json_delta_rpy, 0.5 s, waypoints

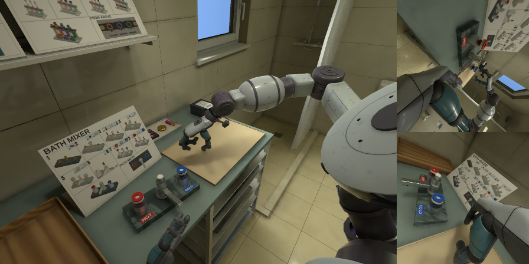R 742 -144 911, 2 0 -100, 70 71 1, 30, tips 24 21 137, 25 89 135, 8 54 93. L 503 179 972, 7 -85 52, -45 44 78, 119, tips 21 14 152, 30 -130 154, 6 -130 154. Base. Camera 236 388 1504, 56 -61 -56, -75 -67 -1

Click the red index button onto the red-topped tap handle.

{"right": {"position": {"x": 20.9, "y": -115.0, "z": -35.7}, "rotation": {"roll": -0.1, "pitch": 0.9, "yaw": 1.9}, "grip": 0.19, "thumb": {"thumb_x": -0.1, "thumb_y": 6.9, "thumb_z": -4.0}, "index": {"index_x": 0.1, "index_y": -3.7, "index_z": -0.2}, "middle": {"middle_x": 0.0, "middle_y": 0.0, "middle_z": -0.1}}, "left": {"position": {"x": 0.1, "y": -0.5, "z": -0.3}, "rotation": {"roll": -0.1, "pitch": 0.0, "yaw": 0.0}, "thumb": {"thumb_x": 0.0, "thumb_y": -0.1, "thumb_z": 0.0}}, "base": {"forward": -0.2, "left": 0.1, "turn_left": 0.0}}
